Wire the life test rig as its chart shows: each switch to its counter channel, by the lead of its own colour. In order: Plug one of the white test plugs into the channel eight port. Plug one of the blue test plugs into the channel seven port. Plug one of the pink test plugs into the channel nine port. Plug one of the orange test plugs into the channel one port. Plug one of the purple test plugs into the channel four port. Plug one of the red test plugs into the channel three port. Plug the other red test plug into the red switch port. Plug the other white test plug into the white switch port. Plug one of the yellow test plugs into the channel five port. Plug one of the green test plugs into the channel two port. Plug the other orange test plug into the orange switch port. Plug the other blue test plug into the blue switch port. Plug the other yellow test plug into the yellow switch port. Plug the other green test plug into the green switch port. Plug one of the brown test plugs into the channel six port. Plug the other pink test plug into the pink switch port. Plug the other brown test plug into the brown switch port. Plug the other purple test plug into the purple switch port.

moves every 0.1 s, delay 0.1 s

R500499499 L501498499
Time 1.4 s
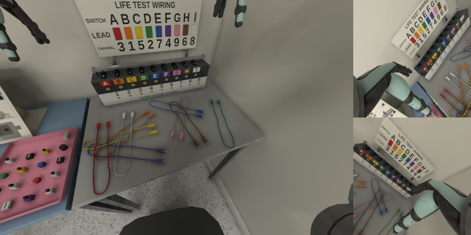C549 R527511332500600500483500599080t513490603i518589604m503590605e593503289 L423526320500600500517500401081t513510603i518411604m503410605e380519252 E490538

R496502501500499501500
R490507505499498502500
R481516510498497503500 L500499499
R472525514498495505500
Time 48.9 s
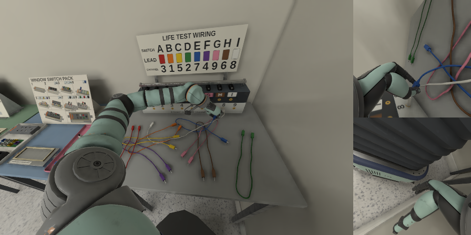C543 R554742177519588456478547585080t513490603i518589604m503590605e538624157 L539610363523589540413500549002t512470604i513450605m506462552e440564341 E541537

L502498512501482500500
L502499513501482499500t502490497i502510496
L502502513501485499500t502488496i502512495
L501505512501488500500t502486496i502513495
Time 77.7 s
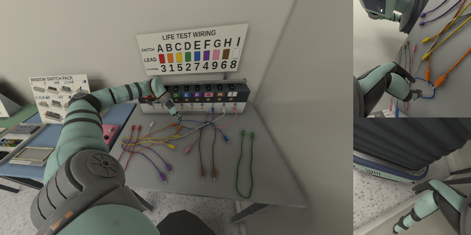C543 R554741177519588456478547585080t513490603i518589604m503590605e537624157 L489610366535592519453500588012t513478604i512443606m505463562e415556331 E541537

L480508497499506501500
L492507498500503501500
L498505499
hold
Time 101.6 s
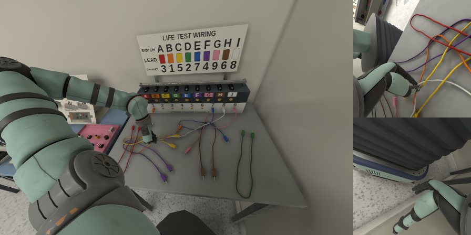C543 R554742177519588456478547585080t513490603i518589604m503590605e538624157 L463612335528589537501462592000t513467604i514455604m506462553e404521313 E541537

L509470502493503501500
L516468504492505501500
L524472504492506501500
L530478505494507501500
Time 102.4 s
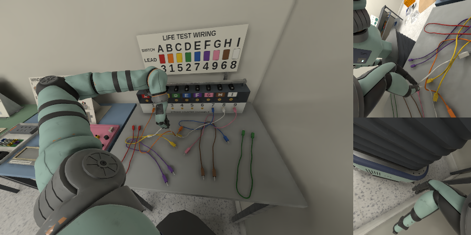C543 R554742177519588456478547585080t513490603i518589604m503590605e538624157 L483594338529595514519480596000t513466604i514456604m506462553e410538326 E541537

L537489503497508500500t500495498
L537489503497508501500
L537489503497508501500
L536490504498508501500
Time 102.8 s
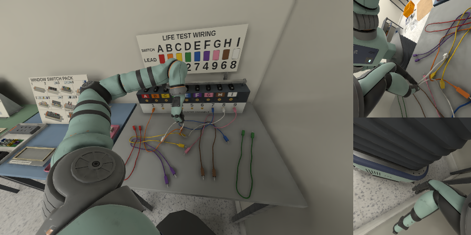C543 R554742177519588456478547585080t513490603i518589604m503590605e538624157 L499590340529596505531485594000t513466603i514456604m506462553e426549337 E541537

L536490504498508501500e543497512
L536489503497508501500
L531490503498507501500
L522493502499505500500
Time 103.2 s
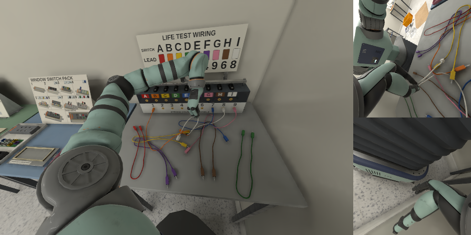C543 R554742177519588456478547585080t513490603i518589604m503590605e537624157 L515586342527596497543491590000t513466603i514456604m506462553e445548343 E541537

L513495501
L506496500500501500500
L502497499
hold
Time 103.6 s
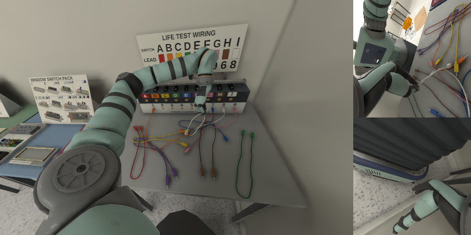C543 R554742177519588456478547585080t513490603i518589604m503590605e537624157 L520584342526596495546492588000t513465603i514456604m506462553e454547343 E541537

hold
hold
L505500497500504500500
L511500494499509500500
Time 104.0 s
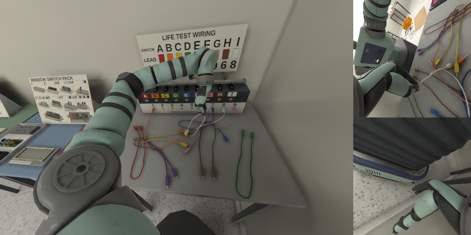C543 R554742177519588456478547585080t513490603i518589604m503590605e537624157 L521584342526596495547492588000t513465603i514456604m506462553e454547343 E541537

L516501491499514500500
L519502490499516501500
L521502489499517501500
L521502489499518501500
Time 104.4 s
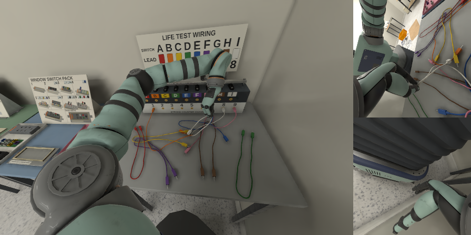C543 R554742177519588456478547585080t513490603i518589604m503590605e537624157 L528586339523596487565494576000t513465603i514456604m506462553e464545343 E541537

L520504489500518501500
L519505489500518501500
L518505488499517501500
L517506488500517501500
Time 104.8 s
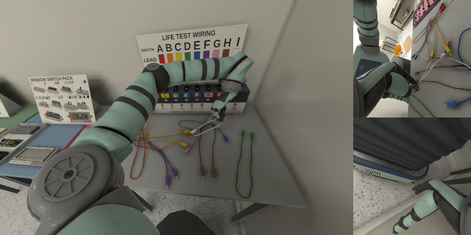C543 R554742177518588456478547585080t513490603i518589604m503590605e537624157 L537588334517597480583497555000t513465603i514456604m506462553e478541340 E541537

L517507488500518501500
L516508487500518501500
L516509487500517501500
L514508488500516501500
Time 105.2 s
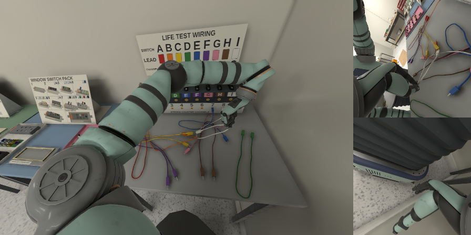C543 R554742177518588456478547585080t513490603i518589604m503590605e537624157 L544592329509597476595499531000t513465603i514456604m506462553e492538334 E541537

L509505492500511500500
L504502496500505500500
hold
L499498499501501499500
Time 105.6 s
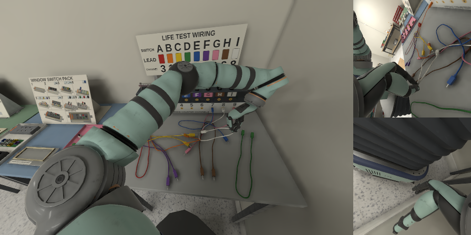C543 R553742177518588456478547585080t513490603i518589604m503590605e537624157 L548595326504597474598500518000t513465603i514456604m506462553e499538329 E541537

hold
L499499499500500500500
hold
hold
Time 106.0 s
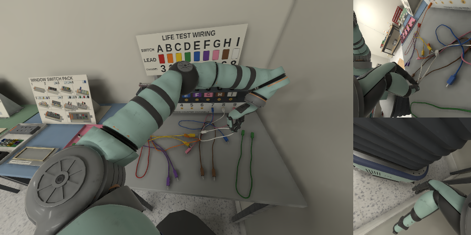C543 R554742177518588456478547585080t513490603i518589604m503590605e537624157 L548595326505597475599500517000t513465603i514456604m506462553e500537329 E541537

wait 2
L498498500
L498499500
L498499499
hold
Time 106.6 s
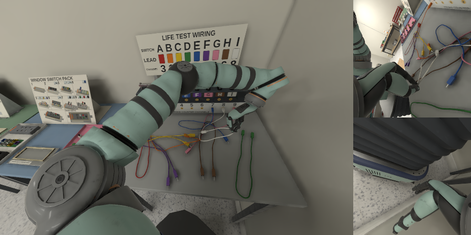C543 R554742177518588456478547585080t513490603i518589604m503590605e537624157 L547595326504597475599500517000t513465603i514456604m506462553e499537329 E541537

hold
L497504493500504500500t501493498i501507498
L495509485500508500500t501487494i502513494m500500501
L494514479500511500500t502484493i503516492
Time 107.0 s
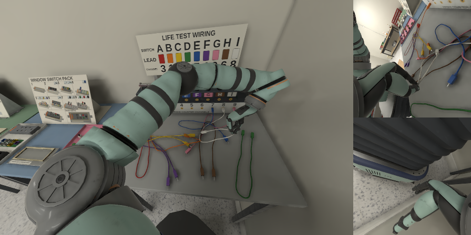C543 R554742177518588456478547585080t513490603i518589604m503590605e537624157 L547596324503597475599500513000t513465603i514456604m506462553e499538329 E541537

L492517475500513500500t502486494i503513494m499500500
L491520473500514500500t501488495i502511495m500500499
L492523474499513500500e502518500
L492525477499512500500t501489496i502510496e502522500
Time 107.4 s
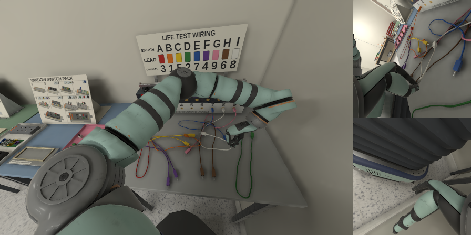C543 R554742177518588456478547585080t513490603i518589604m503590605e537624157 L544605313498597475600500493000t513464603i514458604m505462553e499542330 E541537

L492525480500510500500t500504502i499496502m500501510e502520499
L493520486500506500500
L495512492500503500500
L497506496500502500500i500499500
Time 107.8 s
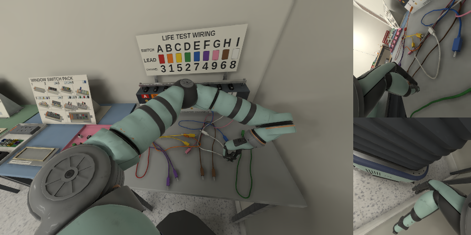C543 R554742177518588456478547585080t513490603i518589604m503590605e537624157 L541615306495597475598500481000t512467605i514454606m506464561e500551330 E541537

L498503498t501502500i500498500
Lt500507500i499493500
Lt500512500i499488500
hold
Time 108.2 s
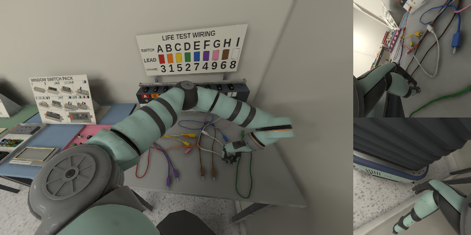C543 R554742177518588456478547585080t513490603i518589604m503590605e537624157 L540617305495597475598500480002t513472605i513450606m505463563e500552329 E541537

hold
hold
hold
hold
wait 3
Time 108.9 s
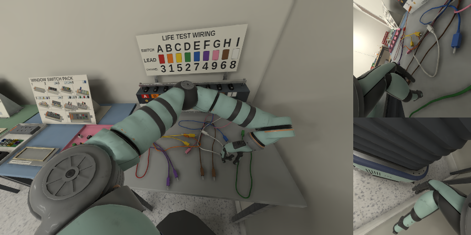C543 R554742177518588456478547585080t513490603i518589604m503590605e537624157 L540617305495597475598500480015t512480605i513442606m505463563e500552329 E541537

hold
L499493499t500502500i500498500
L499486499
L498478500
L498472500
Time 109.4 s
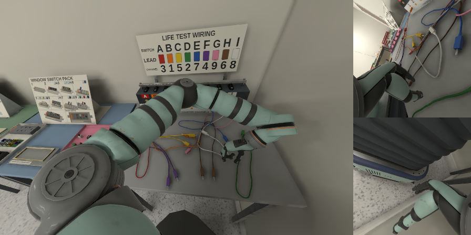C543 R554742177518588456478547585080t513490603i518589604m503590605e537624157 L540613305495597475598500480017t512481605i513440606m505463563e500550330 E541537

L499471499
L499472499
L499480500
L499489500
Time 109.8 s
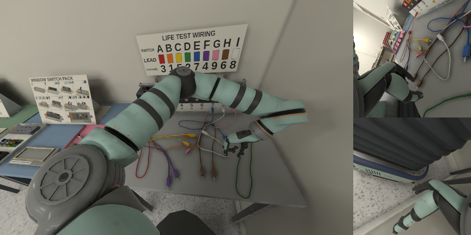C543 R554742177518588456478547585080t513490603i518589604m503590605e537624157 L540601305495597475598500480018t512482605i513440606m505463563e499541330 E541537

L499495499
hold
hold
hold
L488500498499500500500t500495499i500504499
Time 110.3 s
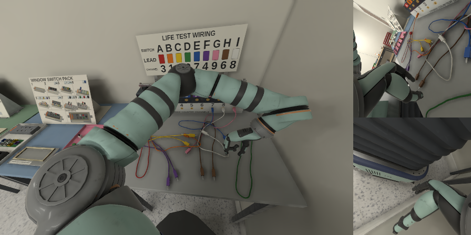C543 R554742177518588456478547585080t513490603i518589604m503590605e537624157 L540600305495597475598500480018t512482605i513440606m505463563e499539330 E541537

L475502496498498500500t501485497i501514497m500500498
L463504493497497500500t500495499i500504499m500500499
L454506492497496500500t502486496i502512496m500500498e463520520
L451507491497495501500t500505501i500495501m500500501e459523519
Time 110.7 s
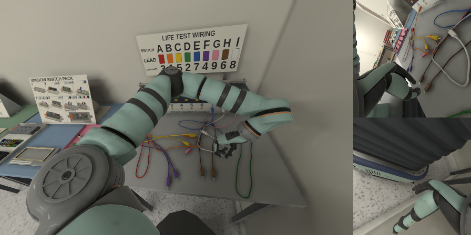C543 R554742177518588456478547585080t513490603i518589604m503590605e537624157 L529602303496596472598499483005t513473603i513448604m506463561e491543335 E541537

L451508490496495501500
L451508490496496501500
L450507490497496501500i499497501
L450507490496496502500
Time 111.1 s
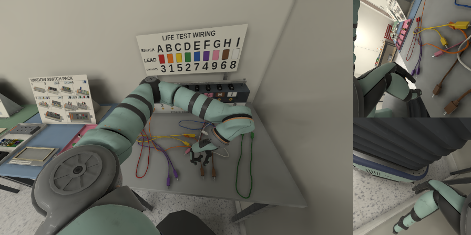C543 R554742177518588456478547585080t513490603i518589604m503590605e537624157 L508605299498595467599499489010t513477604i513444605m506463562e472552342 E541537

L451507490496496502500
L451508491496495501500
L454509491497495501500
L466510493498497501500
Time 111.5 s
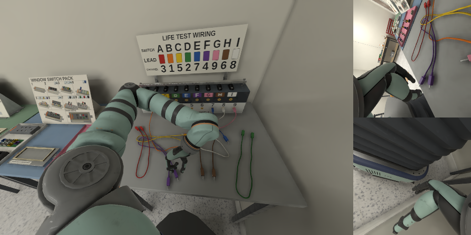C543 R554742177519588456478547585080t513490603i518589604m503590605e537624157 L487609295500593462600499496012t513477604i513443605m506463562e452556343 E541537

L481511495
L492509497499500501500
L498505499
hold
